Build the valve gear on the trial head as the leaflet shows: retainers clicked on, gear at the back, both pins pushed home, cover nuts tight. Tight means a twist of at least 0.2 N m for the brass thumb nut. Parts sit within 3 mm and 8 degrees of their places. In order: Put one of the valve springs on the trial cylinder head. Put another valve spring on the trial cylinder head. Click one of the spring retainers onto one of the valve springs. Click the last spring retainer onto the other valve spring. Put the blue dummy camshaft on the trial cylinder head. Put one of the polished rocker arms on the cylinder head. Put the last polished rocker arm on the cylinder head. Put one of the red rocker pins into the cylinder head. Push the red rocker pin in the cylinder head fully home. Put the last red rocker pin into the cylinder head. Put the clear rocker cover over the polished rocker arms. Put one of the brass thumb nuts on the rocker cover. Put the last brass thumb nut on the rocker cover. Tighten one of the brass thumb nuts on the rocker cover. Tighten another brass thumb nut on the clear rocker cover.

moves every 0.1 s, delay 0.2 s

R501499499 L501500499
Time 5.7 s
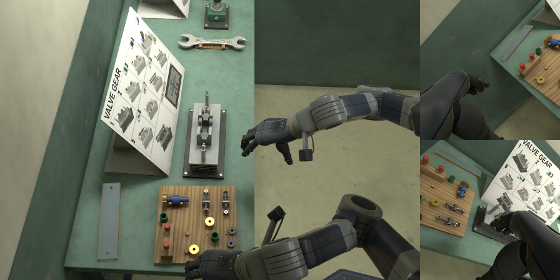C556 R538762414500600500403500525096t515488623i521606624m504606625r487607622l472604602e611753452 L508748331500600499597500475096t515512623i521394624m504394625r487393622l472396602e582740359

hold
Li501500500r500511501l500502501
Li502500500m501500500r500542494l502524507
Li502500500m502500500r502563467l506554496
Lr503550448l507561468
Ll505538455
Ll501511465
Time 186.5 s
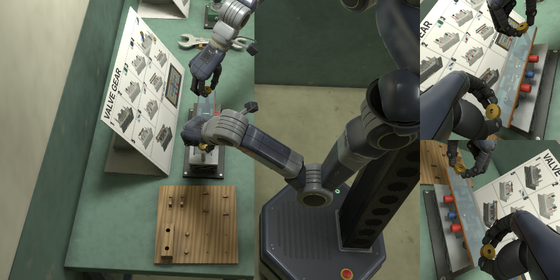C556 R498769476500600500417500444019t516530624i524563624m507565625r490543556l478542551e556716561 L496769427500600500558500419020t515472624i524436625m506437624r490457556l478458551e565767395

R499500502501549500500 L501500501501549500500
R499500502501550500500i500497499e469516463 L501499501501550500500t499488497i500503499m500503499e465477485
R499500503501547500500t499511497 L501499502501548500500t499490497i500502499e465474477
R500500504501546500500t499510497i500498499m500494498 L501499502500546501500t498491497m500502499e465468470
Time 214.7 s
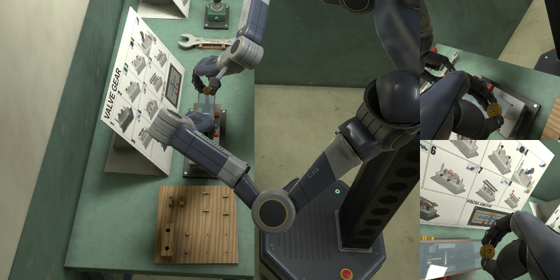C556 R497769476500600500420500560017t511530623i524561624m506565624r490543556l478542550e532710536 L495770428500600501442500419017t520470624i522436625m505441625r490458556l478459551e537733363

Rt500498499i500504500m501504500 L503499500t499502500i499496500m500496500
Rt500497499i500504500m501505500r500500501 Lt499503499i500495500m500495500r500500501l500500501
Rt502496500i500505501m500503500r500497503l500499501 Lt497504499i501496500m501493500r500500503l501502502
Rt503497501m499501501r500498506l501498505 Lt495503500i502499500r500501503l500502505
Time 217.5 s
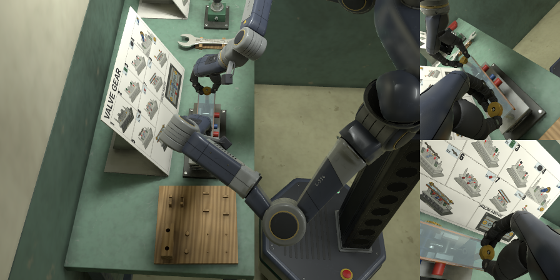C556 R497769476500600500406500534016t509529623i525558625m508563625r491541558l479540553e536707544 L495770427500600500471500404016t517469624i524435626m506441624r491460558l479460553e542737358

R502500502500517500500t515529489r499501499l500501499 L505499501500518500500t498468486
R502499502500517500500t514531488i497486495r500501499e492504484 L505499500500518500500t497468486i499519493m500508496r500498499
R502499502501517500500t515532487i497486494r500501499 L505498500500517499500
R502500502501515500500t511523492i498489496m500488495 L505498500499516499500t497477492i499514496m500505498
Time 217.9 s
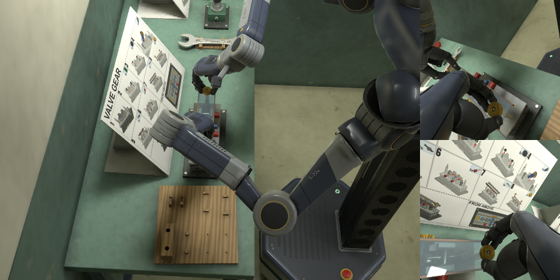C556 R497769476499600500418500558017t510529624i524559625m505562625r490542556l478542551e533711537 L495770428499600500446500416016t518469624i522435626m505442624r490459557l478458551e537733363

R502500502500509500500t504507499i499497499m500496499 L505499500499511500500t499493498i499504499m500502499r500501500
Rt501499500i500501500m500501500r500499501 L505499500500505500500t500501500i499500500m500499500
Rt501498500i499503500m500502500 Lt499502500i499498500m500497500
Rt502497500i499503500m500504500 Lt499503500i499497500m500495500
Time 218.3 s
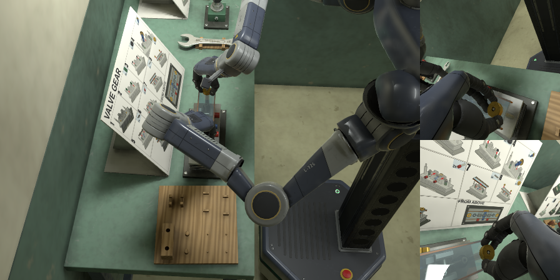C556 R497769476499600500429499570018t509528624i525559625m506563625r490542556l478542551e531712533 L495770428500600500433500426017t519470625i523434626m505442624r490458556l478458551e534731365

Rt502497500i499505500m500505500l500500501 L503499499t499503500i500496500m501495500r500500501l500500501
R501499499t503496500i500508500m500505500r500500503l500499501 Lt498504499i501496499m501491500r500500503l500501501
Rt504498501r500499504l501498505 Lt497503500i501499500m501493501r500501503l501502505
Ri500503500m501502500r500499507l500499503 Lt497501500i501500500r500501507l500501503
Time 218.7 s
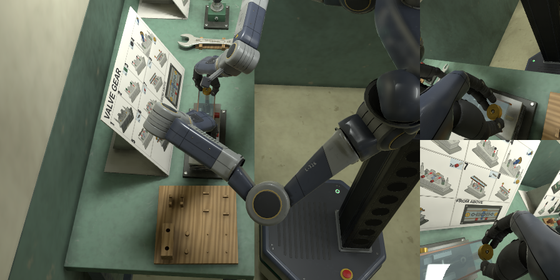C556 R497769476499600500429499571027t510524624i524565625m505567625r490541557l478542551e531713533 L496770428500600500431500427027t518475625i522430626m505436624r490458557l478458552e534731365

Rt502501500l501498504 Li501501500l500501502
Rt501501500r500500504l501498503 Ll500500502
Rt501501500r500500502l501499503 Lt500499500r500500502
Lr500500502
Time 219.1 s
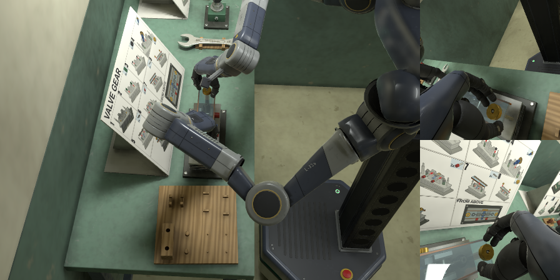C556 R497769476499600500429499571032t514523624i524570625m506570625r490540564l479539556e531713533 L496770428500600500431500427032t515477625i523430625m506431625r490460564l478460555e534731365

Rr500500501 Ll500500502
Rl500500501
R501500500500495500500t500502500m500499500 L501499500500495500500t500498500m501500500l501501502e501498496
R501500500500477500500t500501500i500499500 L501500500500476500500t500499500i500501500l501500501e513508484
R501499500500458500500t500505500i500495500m500495500e518482535 L501500500500457500500t500495500i500505500m500505500l501500501
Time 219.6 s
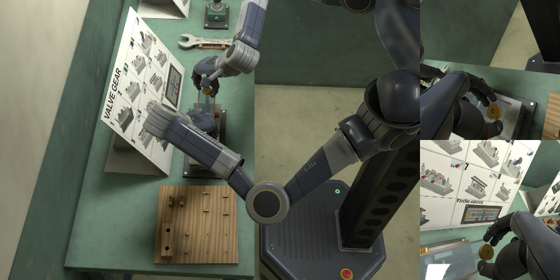C556 R497769476499600500427499569031t515524624i524570625m506570625r490540566l479538559e532712534 L496770428500600500434500425031t515476625i524430625m506431625r490460566l478460559e534731364

R502499500500450500500t500501500i500492500m500492500 L502499500500450500500t500495500i500511500m500510500l500500501
R502499500500454500500t501512497i499496499m500495498r500500499l500501500e527483537 L502498500500455500500t500495500i500505500m500505500
R501499501500474501500t503526491i498492497m499491495r500500497l500501498 L501498501500475500500t500500499i500503500m500505500
R500499501499493500500t504539482i498485494m499485492l501500497 L500499501t501488497i499505498m500505498r500500499l500500499
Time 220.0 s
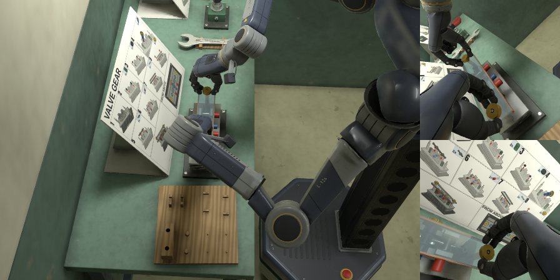C556 R497769476500600501400500509022t516527624i524564625m506564625r490540566l479539559e541705550 L496770427500600500495500400021t515473625i524437626m506437626r490460566l479461560e548740355

R499499500499502500500t503538481i498482492m499483491r500500497l501500497 L500500501500501500500t504471489i498513495m499512494r500500497l500500497
R499499501500505501500t503539481i497480492m499481491r500500497l501501498 L500500500500505500500t506457480i497519492m499518490l501500497
R499498501500509501500t502539481i497482493r500500497l500500498 L501499500501510500500t507456478i497520492m499519490r500500497
R499498502500514500500m500481491r500500497l500500498 L501499501500514501500r500500497l501499498
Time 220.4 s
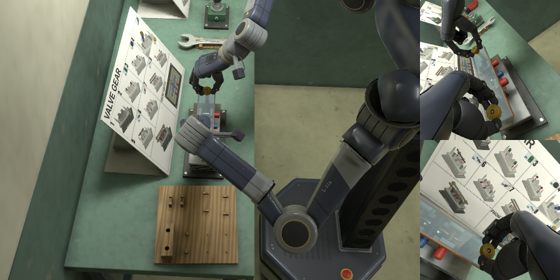C556 R498770476500600500400500504017t517531623i524562624m505564624r490540563l479539556e542704551 L496770427500600500500500400018t515472624i524439625m506439625r490460564l478461558e549740354

R499499503500517500500r500500497l500500498 L502499501500516500500i496521491l501499498
R499499503500517500500e490504487 L503499501500516500500t503458478r500500497l500500498
R499499503500517501500t505539480r500501498l500501498 L503499501500517500500t501459480i494520492m496517491r500500497l500500498
R500499503501518501500 L504499500500517500500t499462482i493519492m496516492l500500498
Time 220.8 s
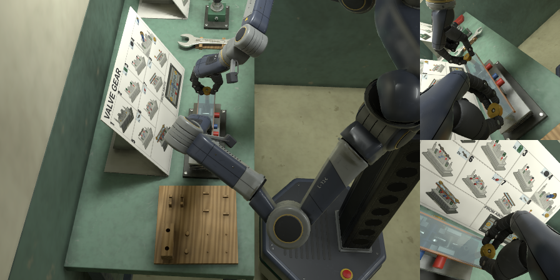C556 R498770475500600500404500526016t513531624i524561624m504563624r490540559l479540553e538707546 L495770428500600500477500403017t520471624i527439625m509440624r490460561l479460555e544738357

R500499504501518500500 L504499500500517500500t497464483i494518492m498514493r500499497l500499498
R500499504500517500500t510539481r499501499l500501499e492504486 L502499501499517500500t497465485m501512494l500499498
R500499504500517500500e492503486 L502499501499517500500t496466485i497521492
R501499504501518500500 L503499501500517500500t494464483i497522491m501513493r499499499l500499499
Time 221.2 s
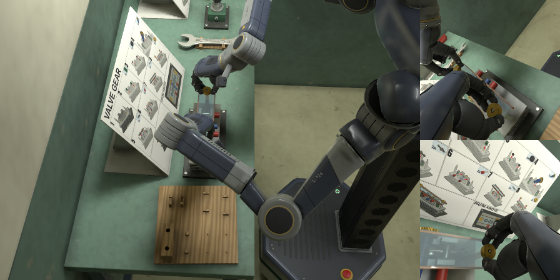C556 R497770475500600500413500549016t509531623i524561624m504564624r490541557l478541552e534710539 L495770427500600500453500412016t522470624i523436625m505441624r490459557l479459552e539734361

R501499504501518500500t513539480i497485494r500501499 L504499500500517500500e488489510
R501499504501518500500 L504499500499517500500t490464483i499524491r500499499e488488510
R502499504500518500500t517539480m501480490r500501499e493498487 L504499500499517500500t489463482r500498499e489490512
R502498504500516500500t513529489i497490496m501486494e493492489 L504498499500516500500t491472489i499518494m500509496r500499500e490491512
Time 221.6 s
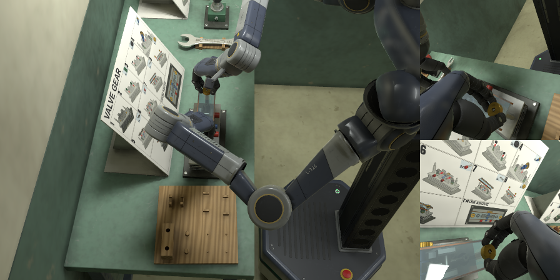C556 R497770476500600500428500569015t506532623i524559623m504564624r490542556l478541551e531712533 L495770428500600500434500425015t526469624i522436625m506442624r490458556l478458551e534730364

R502499503501510500500t504508498i498497499m500496499e496495494 L504498499500510500500t496492498i496505498m500503499r500501500
Rt501499500i499500500m498501500r500499500 Lt499501500i495498500m500499500
Rt501498500i500501500m499503500 L504499499499502500500t499502500i497497500m500497500
Rt501497500i500502500m499505501 L502499499t499503500i498496500m500497500
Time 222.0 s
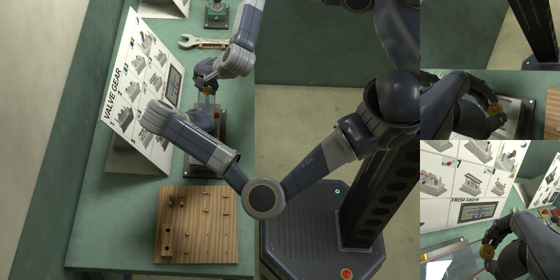C556 R497770476500600500438500578017t505530623i524562624m505563624r490542556l478541551e530710530 L496770428500600501424500435018t527471624i523436625m506440624r490458556l478458551e532728367

Rt501496500i500503500m499506501r500500501l500500501 Lt499504500i499495500m500495500r500500501
Rt505493501i500507501m501504501r500499504l501498503 Lt494505500i501496500m501492500r500501504l500500503
R501499500t507496501i499507501m502501500l501498505 Lt492503500i502499500m501492500r500501503l501502505
Rt506498501i499503501m502500500r500499506l500499503 Lt492501501i502500500m500496501r500501506l500501503
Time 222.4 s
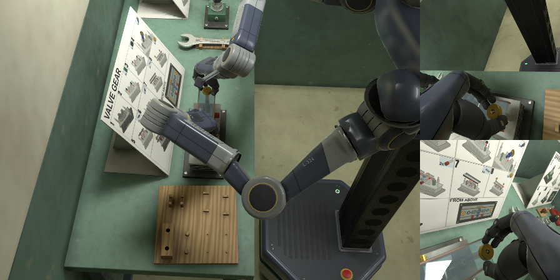C556 R497770476500600500439500579025t506526623i525565624m504569625r490541557l478541552e530710530 L496769428500600500423500436026t526474624i521431626m506436624r490459557l478458551e532728367

Rt504500501l500500502 Lm500499501l500502504
Rr500500504l500500502 Lt497500500i501500500r500501503l500501504
Rt502501500i500501500r500500502 Lr500500502l501501503
Ri500501500r500500502l500500502 Lr500500502
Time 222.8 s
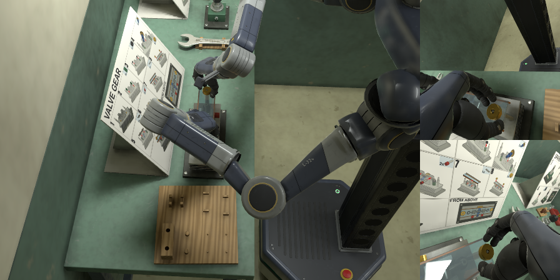C556 R497769476500600500439500579031t513523624i524569625m506569625r490540563l478540556e530710530 L496769427500600500423500436031t517476625i523430626m506430625r490460563l478460557e532728367

R501500500500495501500t501502500i500499500l501500503 L501500500500495500500t499498500i500501500m500501500r500499502l501500501
R500500500500475501500i500499500r500500501l500500502e507489518 L501500500500475500500t499499500l500500501
R500499500500456500500 L502500500500456500500
R502498500500448500500e525480544 L502499500500448500500e534525471
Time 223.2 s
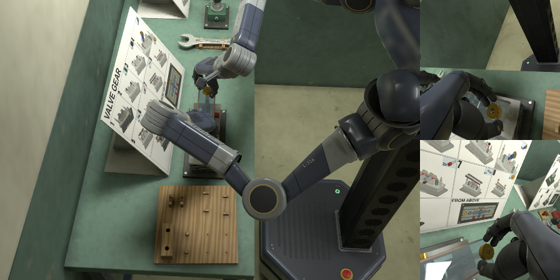C556 R497770476499600500426499568030t515525624i524569625m506569625r490540566l479539559e531708534 L496770428500600500435500424029t515475624i523431626m506431625r490460565l479461559e535731364

R502498500500446500500l501500500e530477545 L501498501500446500500
R502499500499446500500 L501499501500446500500
R502500500499448500500 L501500500501449500500
R501499500499456501500e522474519 L500499500501458500500
